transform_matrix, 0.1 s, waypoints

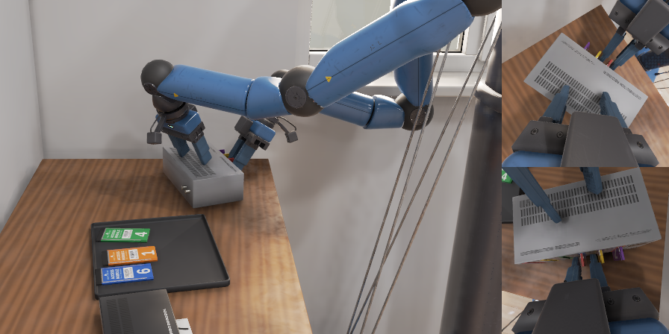R 445 -175 42, 52 19 -83, 34 -94 0, 20. L 537 -142 87, -32 -33 -89, -72 69 0, 60. Camera 525 1318 660, -7 -92 -38, -100 7 3
right matrix: 0.781 0.342 0.523 0.445 0.282 -0.940 0.194 -0.175 0.557 -0.004 -0.830 0.042; gripper: 0.020
left matrix: -0.615 -0.721 -0.319 0.537 -0.640 0.693 -0.333 -0.142 0.461 -0.001 -0.887 0.087; gripper: 0.060

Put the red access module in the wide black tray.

right matrix: 0.780 0.342 0.524 0.449 0.277 -0.940 0.201 -0.175 0.561 -0.012 -0.828 0.040; gripper: 0.000
left matrix: -0.614 -0.722 -0.317 0.537 -0.644 0.691 -0.328 -0.142 0.456 0.003 -0.890 0.067
